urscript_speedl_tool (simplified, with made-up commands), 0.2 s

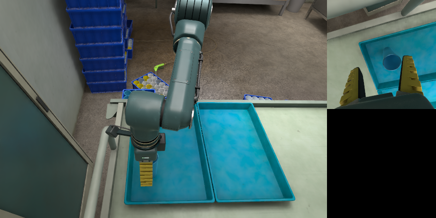R -23 524 248, 0 100 0, -5 0 100, 92. Base. Camera 1299, 4 76 65, 100 -5 0

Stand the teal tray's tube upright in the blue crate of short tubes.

speedl(in_tool([-0.018, 0.064, 0.011, 0.00, 0.00, 0.00]), a=5)
rq_move(0)
set_base([0.000, 0.000, 0.00])
